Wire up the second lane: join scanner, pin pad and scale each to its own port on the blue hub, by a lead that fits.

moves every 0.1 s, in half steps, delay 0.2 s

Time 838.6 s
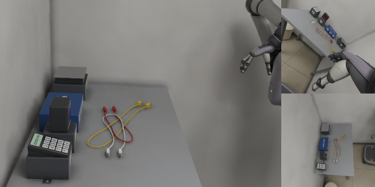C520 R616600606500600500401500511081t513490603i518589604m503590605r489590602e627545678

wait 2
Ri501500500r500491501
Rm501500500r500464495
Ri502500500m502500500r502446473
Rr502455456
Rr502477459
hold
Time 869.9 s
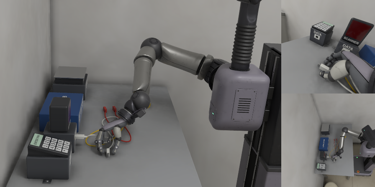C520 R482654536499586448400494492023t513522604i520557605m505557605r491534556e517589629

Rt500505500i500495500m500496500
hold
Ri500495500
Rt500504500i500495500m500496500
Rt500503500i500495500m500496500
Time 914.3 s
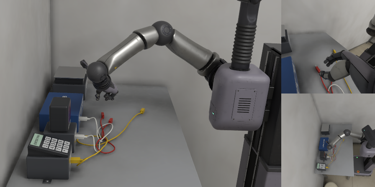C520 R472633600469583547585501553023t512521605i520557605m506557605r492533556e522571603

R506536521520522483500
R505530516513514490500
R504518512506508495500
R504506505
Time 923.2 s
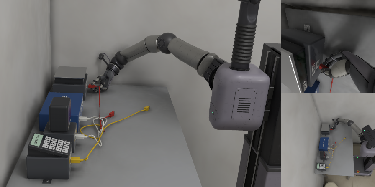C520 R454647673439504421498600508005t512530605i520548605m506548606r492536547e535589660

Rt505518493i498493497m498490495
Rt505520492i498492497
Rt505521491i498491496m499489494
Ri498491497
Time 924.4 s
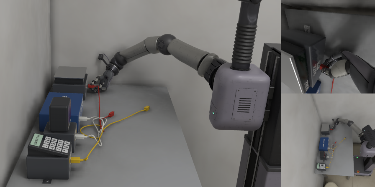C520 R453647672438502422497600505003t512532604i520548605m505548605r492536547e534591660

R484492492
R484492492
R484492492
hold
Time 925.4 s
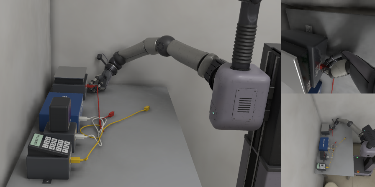C520 R452647672438502422498600505003t512532604i519548605m505548605r492536547e533593659

R487492490
R493494490
R494496492
R495498494
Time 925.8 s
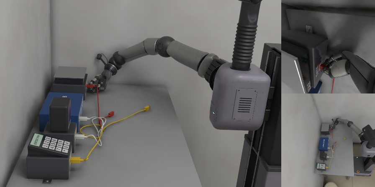C520 R452647673438503422498600505003t512532604i519549605m505548605r492536547e533593659

R501500494
R505500496
R505500496
hold
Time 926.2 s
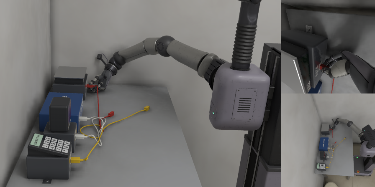C520 R452647673438502422497600505003t512532604i519548605m505548605r492536547e534592659

hold
hold
Rt504524489i498487495m499488494
R499498496t499500500i500499500m500499500
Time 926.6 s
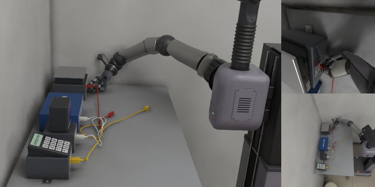C520 R452647673438502422497600505004t513532604i519548605m505548605r492536547e534592659

R499498496503500500500t500499500i500502500m500501500
R499496496507500500500t500498500i500503500m500503500
R502494499514500502500t501498499i500504499m500504499
R504494502521500502500t500493500i500507500m500507500r500499502
R510492510527500502500m500508500r500499504
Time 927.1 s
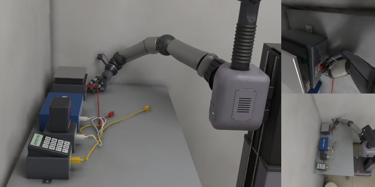C520 R452647672438504422497600507009t513529604i519551606m505549605r492536547e534591659

R516492518531500502500t500495500i500503500m500508500r500499504
R520490523538500501500i501500500m500507500r500499505
R520486527544500502500r500499504
R523476528548500504500m501503500r500499504
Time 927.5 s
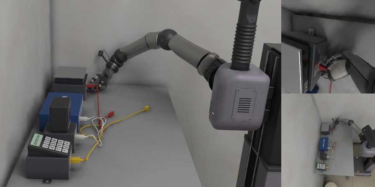C520 R454647674437515423496597522021t513523604i519556605m505556605r492535551e535585658

R522470526545500503500i500499500m500498500
R518474517532500503500t500501500m500496500
hold
R504494502507500500500
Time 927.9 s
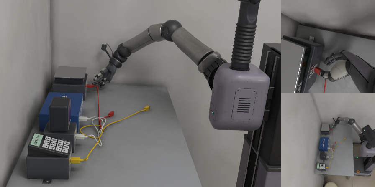C520 R457643680437534430495588548021t513523604i520555605m505558605r492534555e538573655

hold
hold
hold
R506482498505506504500t500498500i500502500m500501500
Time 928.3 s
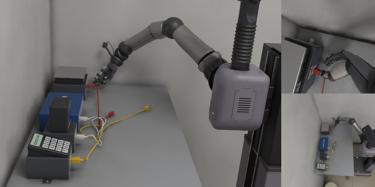C520 R458643680437537432495586551019t513524604i520555605m505556605r492534555e539572654

R508466501512514506500
R510460500517526510500
R510464497524534512500
R508476494525538514500
R507482492525540514500
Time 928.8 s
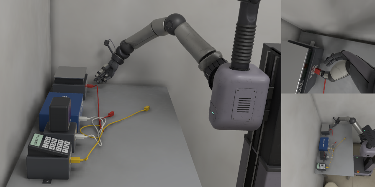C520 R458639681432538438496583555022t513522604i520557605m505557605r492534555e541567652

R508486491522542516500
R510488487522544516500
R512490486519544516500
R512492483516546515500
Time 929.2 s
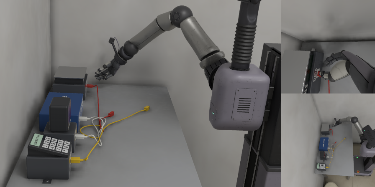C520 R459636681417539460503575566022t513522604i520557605m505557605r492534555e546558648

R513492480515546516500
R516494478512548516500
R519494476509548516500
R520494473506548515500
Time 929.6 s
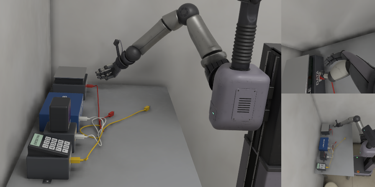C520 R460635679407534487515568571022t513522604i520557605m505557605r492534555e552557652

R522494469502548513500
R523496468498548511500
R528498464494550509500
R531498462489550506500
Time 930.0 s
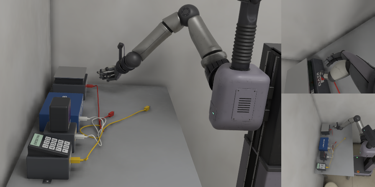C520 R463634676404526514528567568022t513522604i520557605m505557605r492534555e552558653

R534498459486548501500
R536498458483546498500
R538498454480544493500
R539498453476544488500
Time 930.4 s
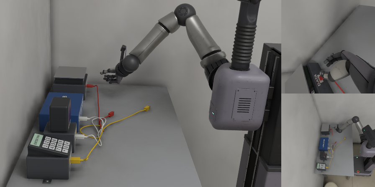C520 R469634670413524542545573552022t513522604i520557605m505557605r492534555e547556647

R541498451475542484500
R542498453474540479500
R542498453473536478500
R542498453474534475500
